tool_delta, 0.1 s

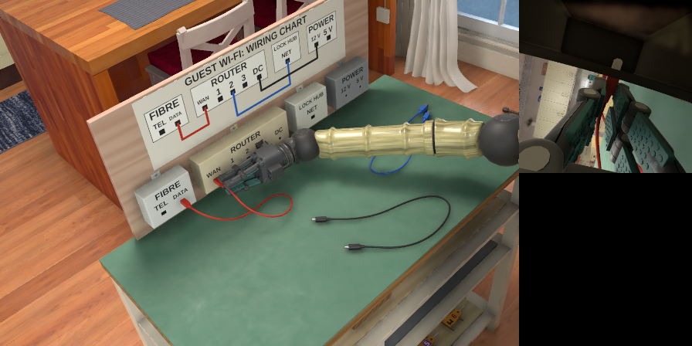R -197 895 1025, -85 0 -52, 1 100 0, 12. Camera 970, -9 64 76, 99 13 0

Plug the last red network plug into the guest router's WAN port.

R506501501500501500488
